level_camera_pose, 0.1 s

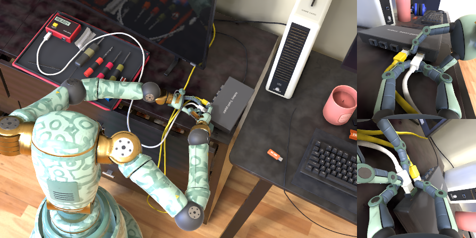R 186 1681 1010, 20 38 90, 60 -78 20, 21, tips 0 -30 97, 0 2 94. L 161 1687 1011, 95 27 -16, -16 0 -99, 7, tips 0 7 95, 0 -11 97. Camera 1714, 5 87 50, 100 -5 0
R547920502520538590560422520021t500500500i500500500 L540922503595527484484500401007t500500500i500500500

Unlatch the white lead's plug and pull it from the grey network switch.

R547920503519538590561423519021i500500501 L540922503595527484484500401000t500470474i500539456
